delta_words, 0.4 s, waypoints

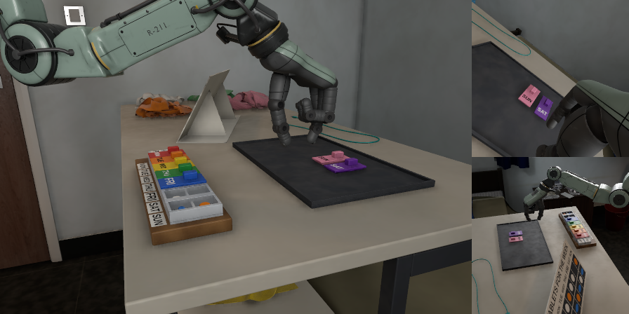R 109 141 595, -1 100 0, 95 1 32, 18, tips 19 31 149, 20 82 150, 8 53 87, -14 48 80. Base. Camera 230, -1 29 96, 100 3 0

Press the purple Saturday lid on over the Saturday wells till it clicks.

R right 114 down 23 away 47 ccw 1 open 1t500500500i500500500m500500502r500500500 B500500500
